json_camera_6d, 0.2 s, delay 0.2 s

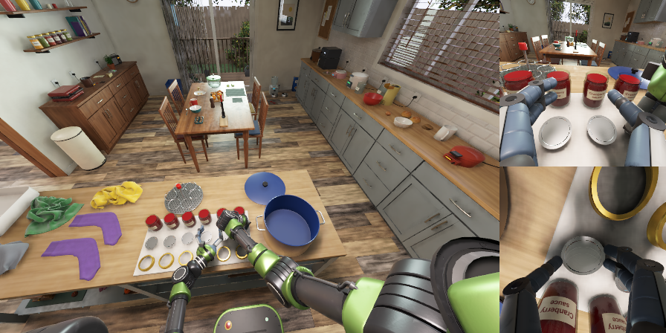R -52 371 947, -1 70 71, -79 43 -43, 60, tips 0 -39 145, 12 39 147, -12 38 147. L -200 326 860, 0 -61 79, 100 0 0, 75, tips 0 47 146, 12 -46 147, -12 -46 147. Base. Camera 1834, 0 -70 -71
{"right": {"position": [-0.052, 0.371, 0.947], "rotation": [0.612, 0.568, -0.551, -0.791, 0.433, -0.432], "gripper": 0.060, "thumb": [0.000, -0.039, 0.145], "index": [0.012, 0.039, 0.147], "middle": [-0.012, 0.038, 0.147]}, "left": {"position": [-0.200, 0.326, 0.860], "rotation": [0.002, -0.790, -0.613, 1.000, 0.004, -0.002], "gripper": 0.075, "thumb": [0.000, 0.047, 0.146], "index": [0.012, -0.046, 0.147], "middle": [-0.012, -0.046, 0.147]}, "base": [0.000, 0.000, 0.000]}

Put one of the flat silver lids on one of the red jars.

{"right": {"position": [-0.051, 0.341, 0.917], "rotation": [0.611, 0.568, -0.551, -0.791, 0.433, -0.432], "gripper": 0.046, "thumb": [0.000, -0.036, 0.145], "index": [0.012, 0.036, 0.147], "middle": [-0.012, 0.036, 0.147]}, "left": {"position": [-0.200, 0.326, 0.860], "rotation": [0.002, -0.790, -0.613, 1.000, 0.004, -0.001], "gripper": 0.076, "thumb": [0.000, 0.047, 0.146], "index": [0.012, -0.046, 0.147], "middle": [-0.012, -0.046, 0.147]}, "base": [0.000, 0.000, 0.000]}
